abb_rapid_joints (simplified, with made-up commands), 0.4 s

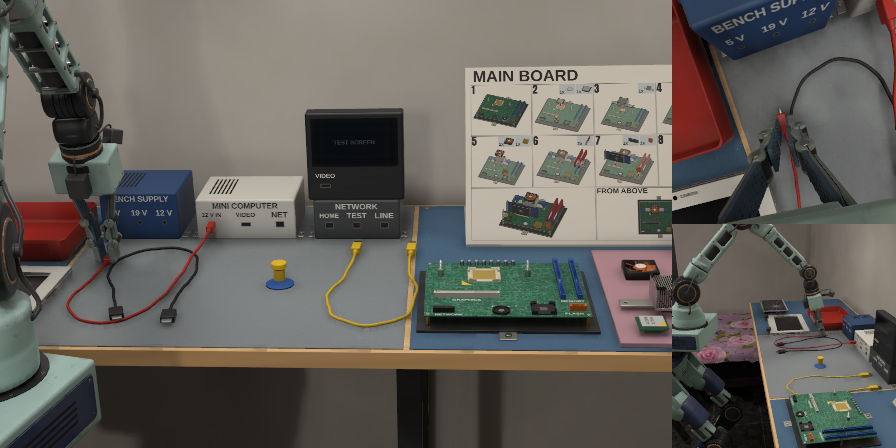R joints -24 36 -7 99 3 31 6, 581 170 27, 24 3 -97, 18 -98 1, 11. Torso joints 278. Camera -881 -756 682, 88 32 -35, 33 -94 -4
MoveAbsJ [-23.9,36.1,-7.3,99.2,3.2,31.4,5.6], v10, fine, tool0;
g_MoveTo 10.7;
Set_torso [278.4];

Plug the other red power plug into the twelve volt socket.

MoveAbsJ [-22.7,35.1,-7.1,97.5,3.2,34.0,4.4], v60, fine, tool0;
g_MoveTo 0.0;
